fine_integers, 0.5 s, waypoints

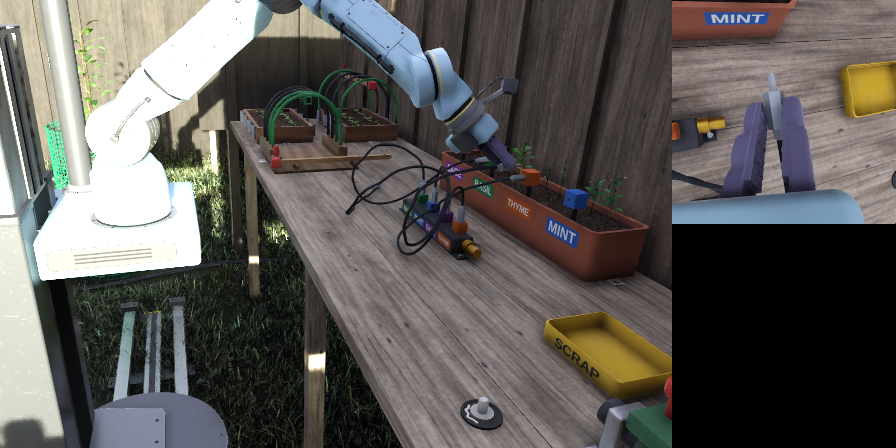R 694 -329 218, 67 -32 -67, 0 -90 43, 13. Base. Camera 159 -1092 448, 27 89 -37, 96 -28 3
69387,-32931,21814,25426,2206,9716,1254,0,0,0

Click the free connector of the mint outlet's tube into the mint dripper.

77907,-32934,14782,25397,2224,9767,31,-2,15,0
